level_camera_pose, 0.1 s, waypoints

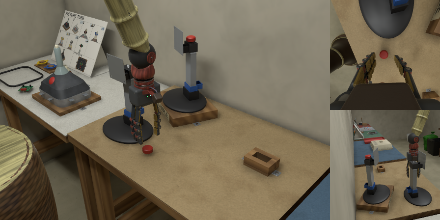R -82 641 1006, 0 100 0, 82 0 57, 62. Camera 717, -2 48 88, 100 3 0
R480660502500600500582500557062

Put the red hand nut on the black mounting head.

R479661500500600500580500560062
